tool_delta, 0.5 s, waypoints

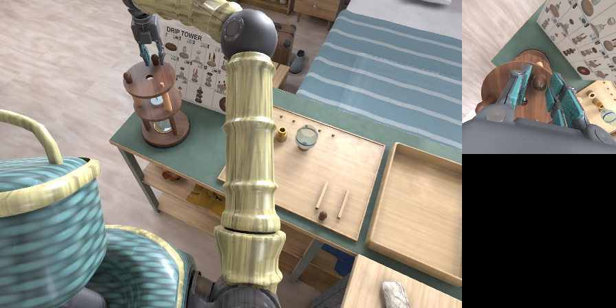R -291 733 893, -1 100 2, 100 0 8, 39. Camera 1065, -2 84 55, 100 2 0

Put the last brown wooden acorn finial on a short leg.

R493509450500500499500
